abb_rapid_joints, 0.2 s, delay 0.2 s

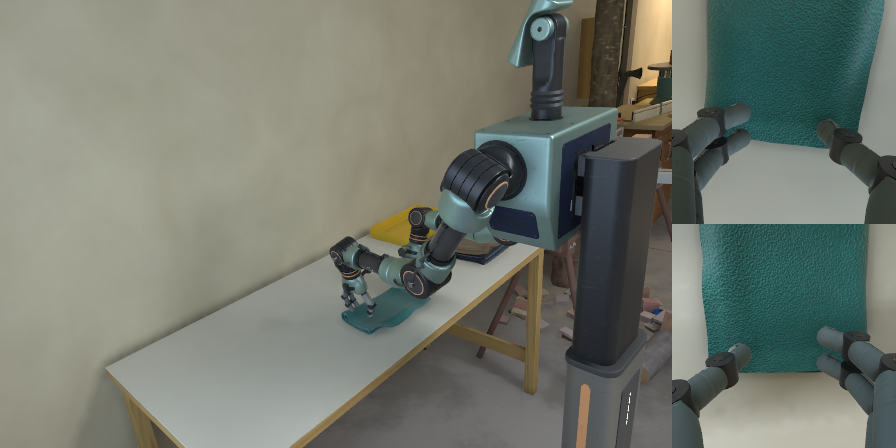R joints 25 -8 66 9 -87 3, 560 -105 63, 5 29 -96, 100 -1 5, 52, tips 0 -35 146, 12 34 147, -12 34 146. L joints 27 -7 64 7 -86 4, 570 119 62, 5 -24 -97, -100 -2 -5, 52, tips 0 35 146, 12 -34 146, -12 -35 147. Torso joints 840. Base. Camera -449 1044 876, 72 -60 -35, -67 -74 -10
T_ROB_R: MoveAbsJ [24.7,-7.9,65.9,9.5,-86.9,2.7], vmax, fine, tool0;
T_ROB_R: g_MoveTo 51.8;
T_ROB_R: Set_thumb [0.0,-35.0,145.7];
T_ROB_R: Set_index [11.5,33.7,146.5];
T_ROB_R: Set_middle [-11.5,34.0,146.3];
T_ROB_L: MoveAbsJ [26.6,-7.5,63.6,6.7,-86.4,3.7], vmax, fine, tool0;
T_ROB_L: g_MoveTo 52.1;
T_ROB_L: Set_thumb [0.0,34.9,145.5];
T_ROB_L: Set_index [11.5,-33.9,146.5];
T_ROB_L: Set_middle [-11.5,-34.7,147.2];
Set_torso [840.4];
Set_base [0.0,0.0,0.0];

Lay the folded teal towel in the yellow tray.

T_ROB_R: MoveAbsJ [22.4,-8.1,65.9,8.2,-84.1,2.0], vmax, fine, tool0;
T_ROB_R: g_MoveTo 52.5;
T_ROB_R: Set_thumb [0.0,-35.1,145.7];
T_ROB_R: Set_index [11.5,33.9,146.5];
T_ROB_R: Set_middle [-11.5,34.1,146.2];
T_ROB_L: MoveAbsJ [24.8,-8.2,62.9,4.3,-84.0,3.6], vmax, fine, tool0;
T_ROB_L: g_MoveTo 51.8;
T_ROB_L: Set_thumb [0.0,35.1,145.6];
T_ROB_L: Set_index [11.5,-34.0,146.5];
T_ROB_L: Set_middle [-11.5,-34.8,147.2];
